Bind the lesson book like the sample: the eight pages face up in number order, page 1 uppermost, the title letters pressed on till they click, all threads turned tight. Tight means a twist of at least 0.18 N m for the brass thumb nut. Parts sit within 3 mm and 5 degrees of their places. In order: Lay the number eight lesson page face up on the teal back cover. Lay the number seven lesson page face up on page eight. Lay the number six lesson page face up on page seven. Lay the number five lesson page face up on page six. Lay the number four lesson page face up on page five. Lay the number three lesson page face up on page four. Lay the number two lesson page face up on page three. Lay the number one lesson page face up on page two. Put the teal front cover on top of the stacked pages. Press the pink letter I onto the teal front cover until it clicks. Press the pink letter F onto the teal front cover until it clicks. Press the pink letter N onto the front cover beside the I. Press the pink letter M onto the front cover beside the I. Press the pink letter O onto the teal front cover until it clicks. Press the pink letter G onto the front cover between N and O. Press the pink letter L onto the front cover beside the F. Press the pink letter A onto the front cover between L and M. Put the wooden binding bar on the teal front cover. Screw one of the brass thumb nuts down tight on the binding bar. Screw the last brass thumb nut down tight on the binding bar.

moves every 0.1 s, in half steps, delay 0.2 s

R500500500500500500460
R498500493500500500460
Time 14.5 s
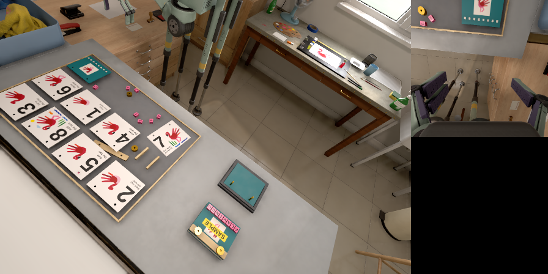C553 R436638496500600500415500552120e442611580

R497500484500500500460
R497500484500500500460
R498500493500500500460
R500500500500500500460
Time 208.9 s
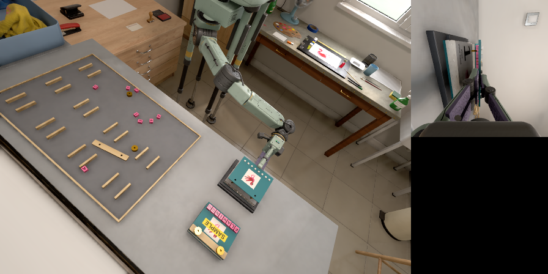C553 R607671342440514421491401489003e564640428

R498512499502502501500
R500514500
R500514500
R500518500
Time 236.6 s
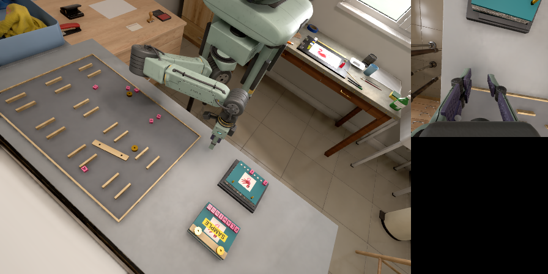C553 R552670366501600500459500409037e475624413

R405502558502490501500e468500633
R405502560502490501500e480496641
R406504556502488501500e489502638
R406502556501488503503e503498637
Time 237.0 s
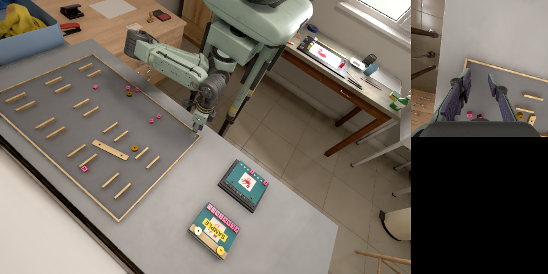C553 R532670378501600500466500406037e468626440

R405502558499490502500e512506634
R405502558500490500500e524500629
R408504557502490501500e532494620
R411506553501490503500e534502603
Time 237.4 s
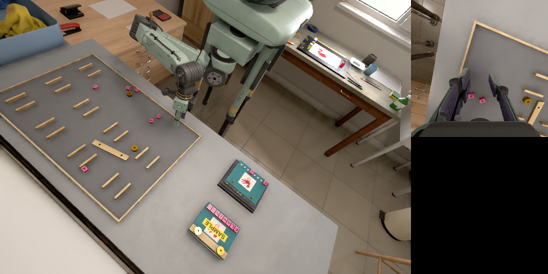C553 R510671392501600500475500403040e471627469

R419512550501490503500e536498589
R447528530e524500557
R476540513e510506525
R496530501e500508506
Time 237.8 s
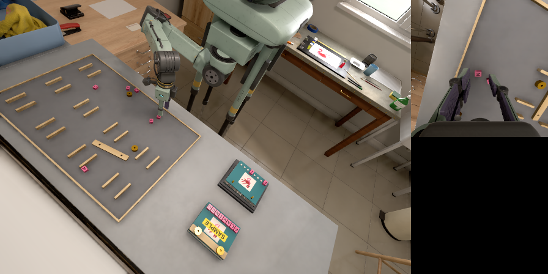C553 R497674400501600500480500402040e478627487

R500512500500500500500e501502504
hold
hold
hold
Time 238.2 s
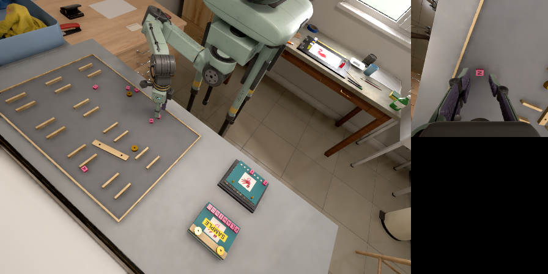C553 R496678401501600500480500402040e478628488

R501516498499500502493
R501534498499500502490
R501540498
R500532500
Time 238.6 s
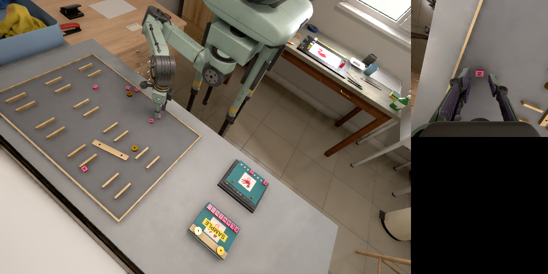C553 R496681400500600500480500402032e478630488

R500518500
hold
hold
R500500500500502500471
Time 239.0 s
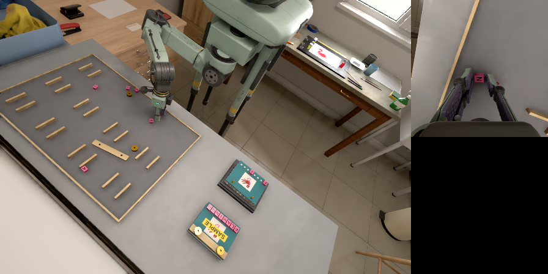C553 R496686400500600500480500402030e477633488

hold
hold
hold
hold
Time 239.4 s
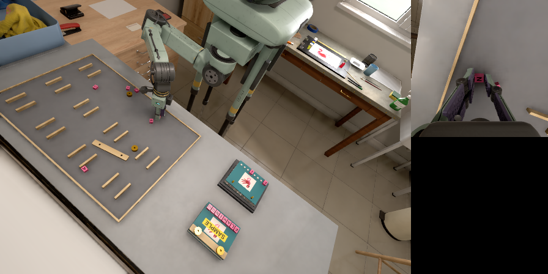C553 R496686400500600500479500402019e477633488

hold
hold
hold
R503474499
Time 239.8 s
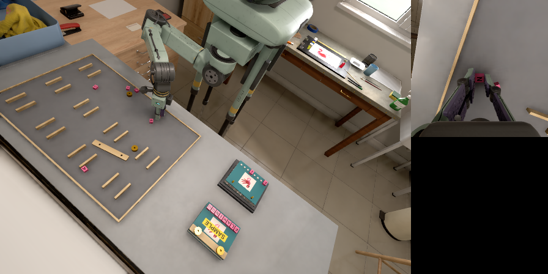C553 R496686400500600500479500402018e477633488

R505444498e505466493
R519422488e501448479
R538420477502504501500e495442460
R566446462502508501500e489440435
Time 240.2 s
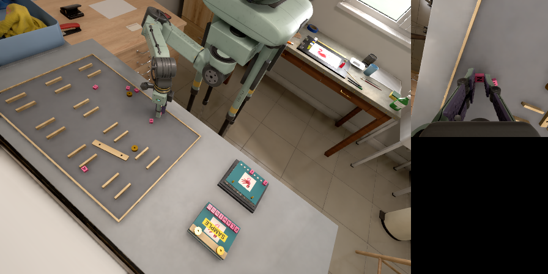C553 R498676399500600500479500402018e478627487

R588480450501512498500e487444417
R598498444501512498500e484452401
R602502440499512497500e480476383
R599502442498512499500e483488373
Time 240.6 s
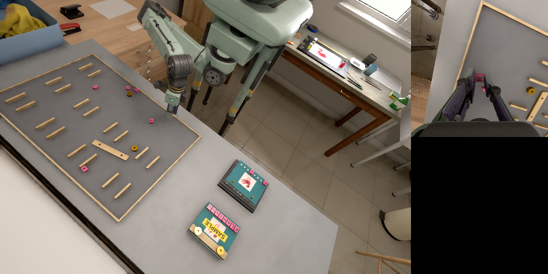C553 R514669389499600501472501404018e475614470

R599500442498514499500e489496363
R599500442501514498500e498506355
R601502442499514497500e510512353
R601502442498512499500e520518352
